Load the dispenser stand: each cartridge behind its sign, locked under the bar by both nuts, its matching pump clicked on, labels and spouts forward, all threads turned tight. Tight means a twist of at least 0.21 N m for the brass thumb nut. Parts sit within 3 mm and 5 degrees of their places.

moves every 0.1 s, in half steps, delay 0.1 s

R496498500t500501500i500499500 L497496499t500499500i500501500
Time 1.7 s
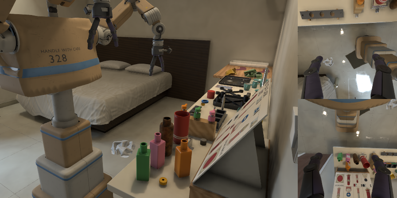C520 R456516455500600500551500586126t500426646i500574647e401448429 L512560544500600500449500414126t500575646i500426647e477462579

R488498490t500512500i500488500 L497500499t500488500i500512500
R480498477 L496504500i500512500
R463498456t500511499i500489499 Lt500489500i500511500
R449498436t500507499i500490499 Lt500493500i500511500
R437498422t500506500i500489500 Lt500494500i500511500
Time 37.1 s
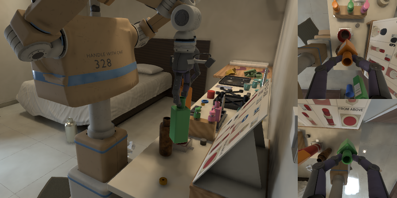C520 R525553397500600500451500413019t500481645i500517645e469466384 L538552455500600500589500455019t500518645i500482646e542467508

B502516505
L500498504 B503524507
B505531509
B506538511
B507545514
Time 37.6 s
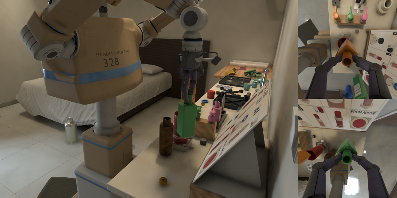C520 R534553408500600500453501412019t500481645i500517645e477466392 L546552466500600500590500457019t500518645i500482646e547467517

B508551516
B509556517
R497496504 B509560518
B509565520
B510569521
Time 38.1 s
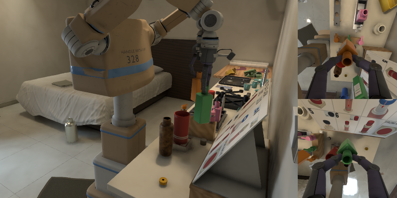C520 R555553436500600501458501409019t500481645i500517645e498466415 L564553495500600500593500463019t500518645i500482646e561467545

B510570522
B510573522
B510572522
B511573522
B510570522
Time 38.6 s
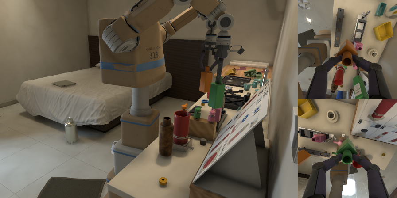C520 R581553477500600500466500406019t500481645i500517645e525466451 L584553536500600500596500471019t500518645i500482646e578467585

B510569521
B509566520
B509563519
B509559518
B508554517
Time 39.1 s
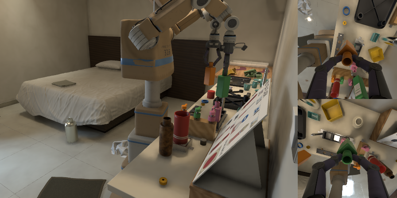C520 R601553515500600500473500404019t500481645i500517645e548466485 L600553575500600500598500478019t500518645i500482646e590467623

B507547515
B506542513
B505535511
B504528508
B504521506
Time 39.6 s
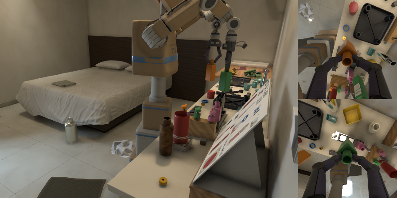C520 R613553541500600500478500402019t500481645i500517645e562466510 L609553601500600500599500483019t500518645i500482646e597467650

B502513504
hold
hold
hold
hold
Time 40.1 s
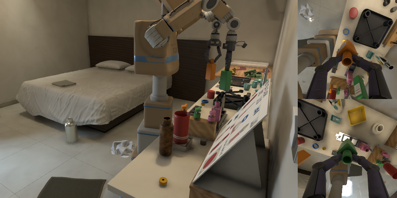C520 R615553546500600500479501402019t500481645i500517645e566466516 L610552605500600500599500484019t500518645i500482646e598467657

hold
R497518504500492500500 L503496514
R497544504500482500500 L506496522
R497574504500464500500 L507496519
R498596505500448500500e539566499 L505496515
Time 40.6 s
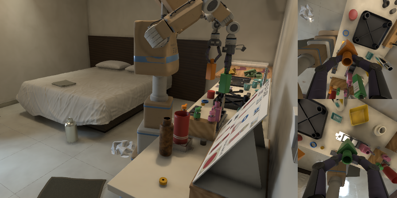C520 R615559547500600500488500401019t500481645i500517645e567468517 L612553609500600500599500484019t500518645i500482646e598467659

R496608506499444498500e543580497
R496604506501452497500e538580499
R495580504502468499500e529570499
R497548504e518552500
R498524501e510530502
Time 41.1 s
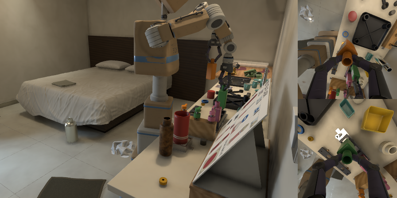C520 R615585548499600500527500404019t500481645i500517645e576486516 L613553610500600500599500484019t500518645i500482646e598468661

R496508500499500498500e504512503
L496496500
hold
hold
hold
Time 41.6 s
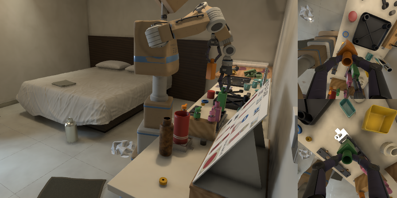C520 R615588549500600500527500404019t500481645i500517645e578490516 L612553610500600500599500484019t500518645i500482646e598468661

R496508497500504500500
R496522495503506501500
R496528495
R496528497e507530501
R496530500e508538503
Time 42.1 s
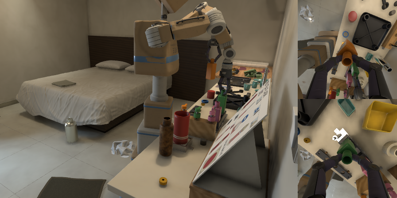C520 R615593548499600501525501403019t500481645i500517645e578493516 L612553610500600500599500484019t500518645i500482646e598468661

R497530499i500471484e507538501
R496524497
R497514499
R496504500
hold
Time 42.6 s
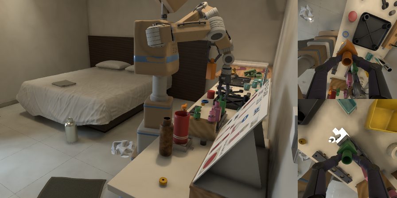C520 R615600548499600501525501403019t500481645i500516645e580500516 L612553610500600500599500484019t500518645i500482646e598467661

hold
hold
R497500499t500510497i500485494
Rt500499500i500499500
Rt500498500i500502500
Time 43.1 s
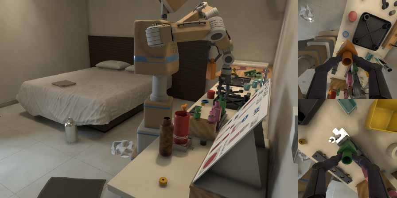C520 R615600548500600501525501403020t500481645i500517645e580500516 L612553610500600500599500484019t500518645i500482646e598467661

Rt500496500i500503500
Rt500494500i500507500
Rt500494500i500508501
Ri500508501
Ri500504501
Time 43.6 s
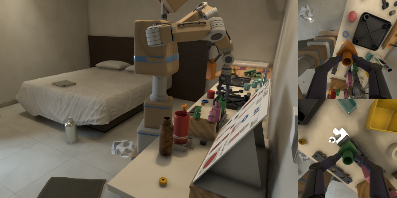C520 R615600548500600501525501403035t500474646i500525646e580500516 L612553610500600500599500484019t500518645i500482646e598467661

R496488497i500501500 L503494492500496500500
R496472497 L512496479500490500500
R496450493i500499500 L526496458500480500500
R492428484 L540496440501466497500
R483428461498500501500 L551496426501452497500e503510410
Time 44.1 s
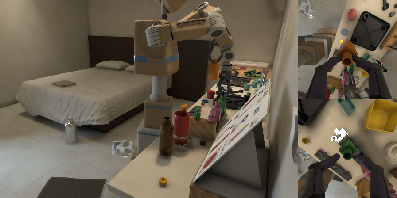C520 R615593548500600501525501403038t500473645i500527646e579497514 L617552605499600500600501495019t500518645i500482646e599468656

R476444432 L557498416499444498500e495512394
R471468418498500501500 L556496419499446498500e490520393
R473486422 L550496429499454498500e488528399
R477498440 L538496446499468498500
R483502461 L524496466499480498500
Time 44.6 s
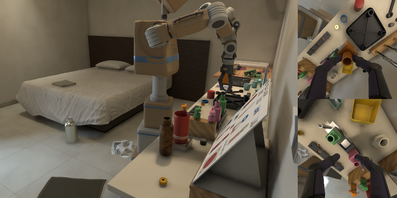C520 R609583530500600500525500403038t500473645i500527646e574486499 L632553585499600500592501539019t500518645i500482646e598472631

R490500480 L513496485
L504496498
L497496504499500498500
R497496504499500498500
hold
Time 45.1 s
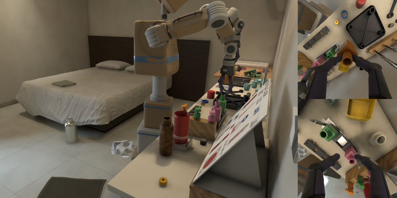C520 R608584526500600500525500403038t500473645i500527646e572486494 L634553581500600500590500544019t500518645i500482646e596475623

hold
R498498501
hold
hold
R499498503 L495498507
hold
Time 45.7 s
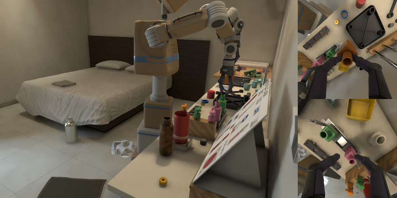C520 R608584526500600500525500403038t500473645i500527646e572486493 L634553581500600500590500544019t500518645i500482646e596475623

hold
hold
hold
B498497494
B492490479
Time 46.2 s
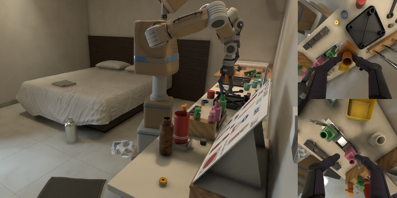C520 R608584526500600500525500403038t500473645i500527646e572486494 L634553581500600500590500544019t500518645i500482646e596475623

B485481461
R491496495 B479473446
B476469438
B476468435
B478471441
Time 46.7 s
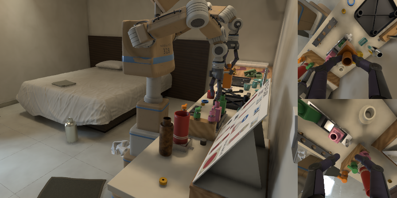C520 R584583502501600500508500400038t500473645i500527646e547486478 L619552552500600500596499528019t500518645i500482646e590475603

B481476451
B488485469
B495494486
hold
hold
